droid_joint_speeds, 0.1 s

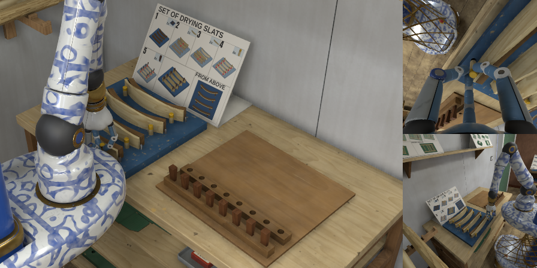R joints -19 26 20 143 -48 14 76, 295 173 90, 5 1 -100, 99 14 6, 11, tips 0 -11 145, 15 6 146, -13 5 146. Torso joints 560. Base. Camera -571 -1032 1240, 59 54 -60, 69 -73 2

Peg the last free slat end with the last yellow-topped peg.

[-0.17, 0.08, -0.19, -0.02, -0.11, -0.10, 0.10, 1.00, 0.000, 0.000, 0.000, 0.000, 0.000, 0.000, 0.000, 0.000, 0.000, 0.000, 0.000, 0.000, 0.00]
